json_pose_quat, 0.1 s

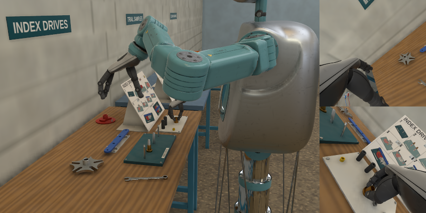R 445 -535 34, 0 -1 -100, 95 30 0, 9, tips 15 33 124, 24 56 125, 6 59 125. L 430 279 387, 0 0 -100, -99 -17 0, 96, tips 15 12 123, 21 -106 124, 4 -106 125. Base. Camera 48 1169 632, 27 -92 -29, -96 -27 -2
{"right": {"position": [0.445, -0.535, 0.034], "rotation": [0.000, 0.590, 0.807, -0.003], "gripper": 0.009, "thumb": [0.015, 0.033, 0.124], "index": [0.024, 0.056, 0.125], "middle": [0.006, 0.059, 0.125]}, "left": {"position": [0.430, 0.279, 0.387], "rotation": [0.000, 0.765, -0.644, -0.002], "gripper": 0.096, "thumb": [0.015, 0.012, 0.123], "index": [0.021, -0.106, 0.124], "middle": [0.004, -0.106, 0.125]}, "base": [0.000, 0.000, 0.000]}

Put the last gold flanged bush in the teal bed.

{"right": {"position": [0.445, -0.535, 0.037], "gripper": 0.000, "thumb": [0.016, 0.044, 0.121], "index": [0.023, 0.051, 0.124], "middle": [0.006, 0.053, 0.123]}}
